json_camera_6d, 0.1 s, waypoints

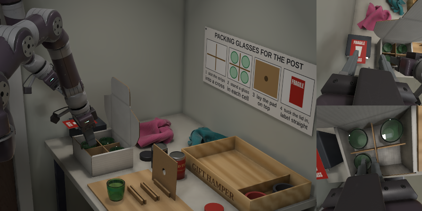R -233 120 1781, 20 81 55, 46 42 -78, 15. L -316 -37 1843, 60 61 52, 41 33 -85, 57. Base. Camera 838, 1 -93 -36
{"right": {"position": [-0.233, 0.120, 1.781], "rotation": [0.863, -0.410, 0.294, 0.464, 0.417, -0.782], "gripper": 0.015}, "left": {"position": [-0.316, -0.037, 1.843], "rotation": [0.692, -0.720, 0.056, 0.408, 0.326, -0.853], "gripper": 0.057}, "base": [0.000, 0.000, 0.000]}

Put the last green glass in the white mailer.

{"right": {"position": [-0.224, 0.095, 1.749], "rotation": [0.862, -0.410, 0.297, 0.466, 0.413, -0.783], "gripper": 0.022}, "left": {"position": [-0.316, -0.037, 1.842], "rotation": [0.690, -0.721, 0.053, 0.408, 0.328, -0.852], "gripper": 0.057}, "base": [0.000, 0.000, 0.000]}
